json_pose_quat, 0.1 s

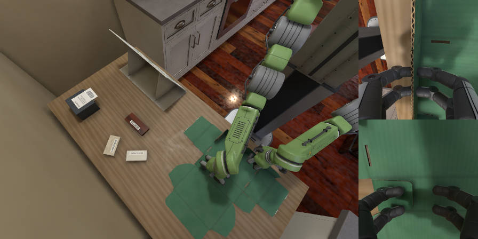R 576 -51 812, 0 0 -100, 3 100 0, 45, tips 18 -31 130, 18 31 130, -18 31 131, -18 -31 131. L 390 54 838, -15 -14 -98, 99 -2 -14, 0, tips 18 4 129, 18 -11 130, -18 -11 130, -18 3 128. Base. Camera 767 -116 1625, -31 -27 -91, -69 73 2
{"right": {"position": [0.576, -0.051, 0.812], "rotation": [0.001, -0.013, -1.000, 0.001], "gripper": 0.045, "thumb": [0.018, -0.031, 0.130], "index": [0.018, 0.031, 0.130], "middle": [-0.018, 0.031, 0.131], "ring": [-0.018, -0.031, 0.131]}, "left": {"position": [0.390, 0.054, 0.838], "rotation": [0.002, -0.709, -0.698, 0.101], "gripper": 0.000, "thumb": [0.018, 0.004, 0.129], "index": [0.018, -0.011, 0.130], "middle": [-0.018, -0.011, 0.130], "ring": [-0.018, 0.003, 0.128]}, "base": [0.000, 0.000, 0.000]}

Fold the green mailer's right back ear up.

{"right": {"position": [0.577, -0.051, 0.811], "rotation": [-0.001, -0.012, -1.000, -0.002], "thumb": [0.018, -0.031, 0.131], "index": [0.018, 0.030, 0.130], "middle": [-0.018, 0.032, 0.131]}, "left": {"position": [0.389, 0.055, 0.835], "rotation": [0.006, -0.709, -0.698, 0.102], "thumb": [0.018, -0.009, 0.118], "index": [0.018, 0.013, 0.114], "middle": [-0.018, 0.011, 0.117], "ring": [-0.018, -0.022, 0.101]}}
